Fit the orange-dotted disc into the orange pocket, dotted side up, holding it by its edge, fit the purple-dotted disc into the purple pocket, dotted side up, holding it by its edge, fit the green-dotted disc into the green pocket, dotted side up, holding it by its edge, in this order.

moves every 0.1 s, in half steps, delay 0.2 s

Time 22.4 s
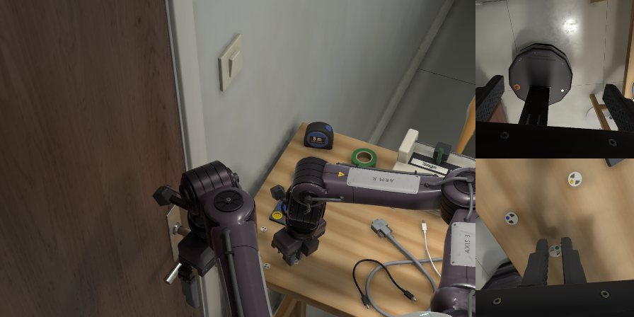C547 R518855512490599513579500562014e594776481 L482769435500600500561500579110e502711347

R497496599505500505500
R500498597505500505500
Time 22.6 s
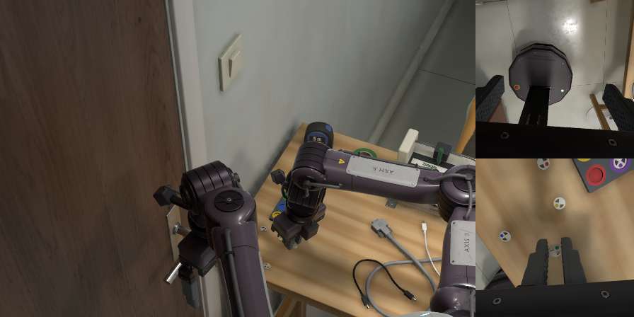C547 R518853522489598515579500562014e590775482 L482769436500600500561500579110e502711347

R500496597506500503500
R498498593508500503500
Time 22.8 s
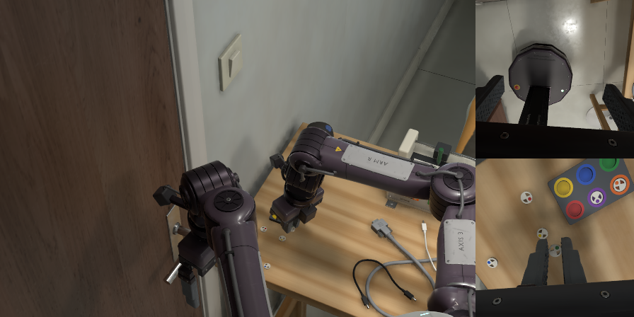C547 R517853534487598516579501562014e586775482 L482769436500600500561500579110e502711347

R497500579508500503500
R497504562506500503500
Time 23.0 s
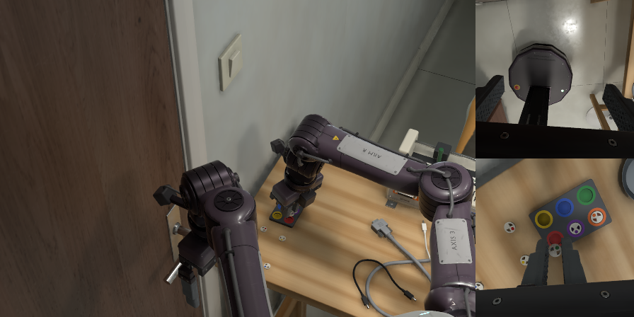C547 R517853545486597517579500562014e580775483 L482769436500600500561500579110e502711347

R500508536506500503500
R501512516
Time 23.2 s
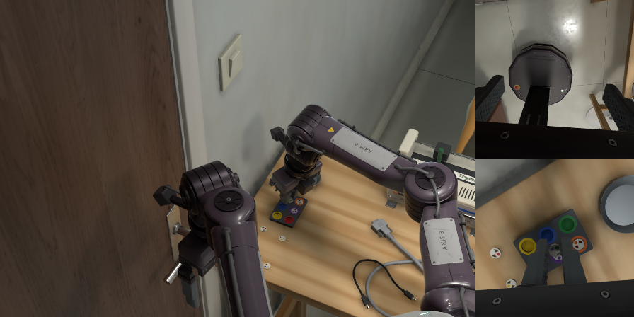C547 R517853553484597519579500562014e573776483 L482769436500600500561500579110e502711347

R501506504
R500500498502500500500
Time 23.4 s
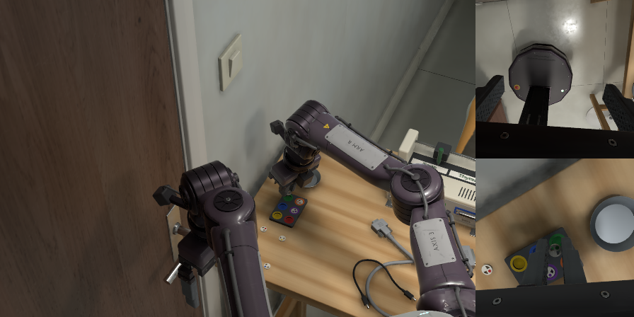C547 R517855557484596521579500562014e572777483 L482769436500600500561500579110e502711347

hold
hold
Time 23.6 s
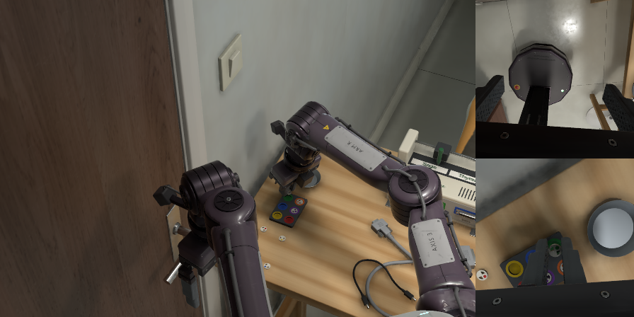C547 R517855558483596521579500562014e572777483 L482769436500600500561500579110e502711347

hold
hold
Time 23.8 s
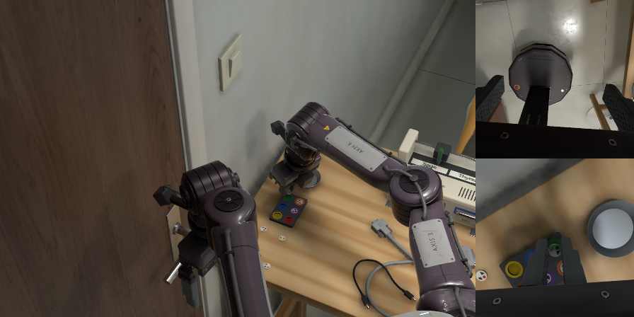C547 R517855558483596522579500562014e572777483 L482769436500600500561500579110e502711347

R501506494
R501512494
R501514496
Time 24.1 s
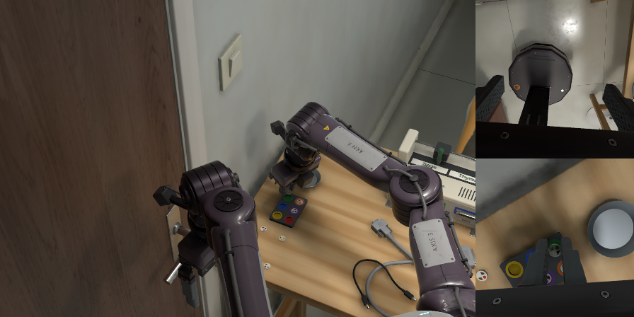C547 R517855558483596522579500562014e572777483 L482769436500600500561500579110e502711347

R499510496
R499506496
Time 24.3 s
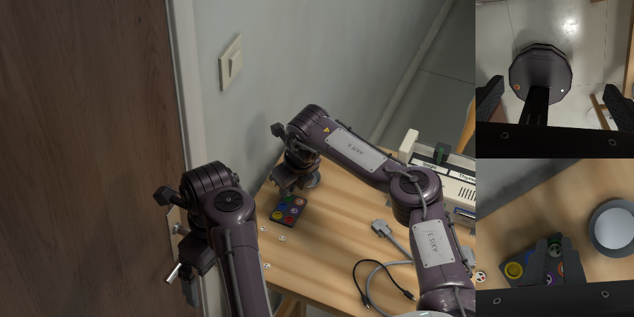C547 R517857557484596522579500562014e572778483 L482769436500600500561500579110e502711347

R501504496
hold
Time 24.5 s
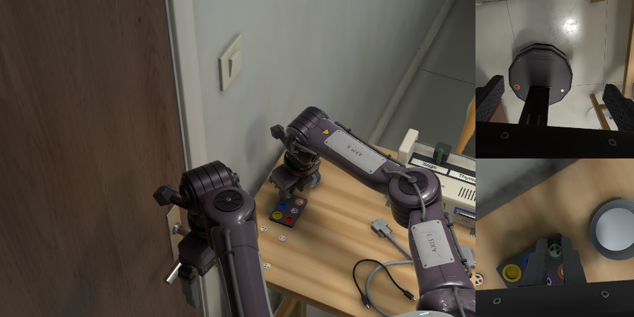C547 R517859557483596522579500562014e572779483 L482769436500600500561500579110e502711347

R503500496
hold
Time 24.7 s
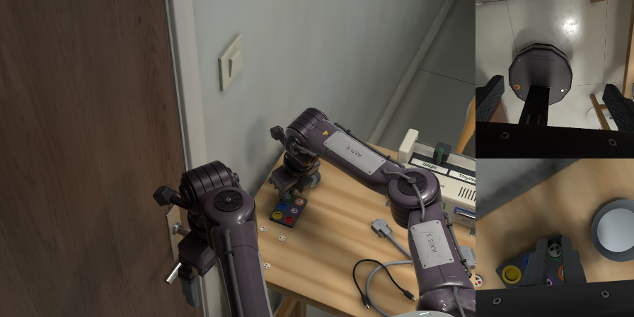C547 R517859557483596522579500562014e572779483 L482769436500600500561500579110e502711347

R501498494
hold
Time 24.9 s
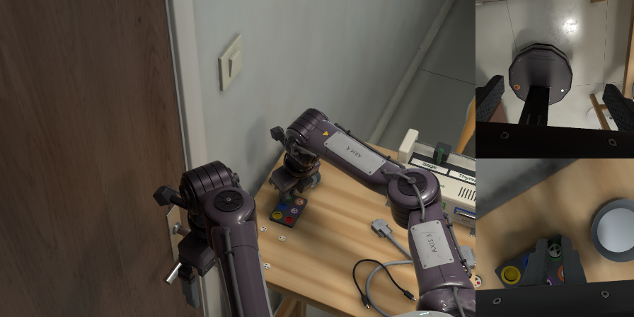C547 R517860557483596522579500562014e572779483 L482769436500600500561500579110e502711347

hold
R501498496500500500504
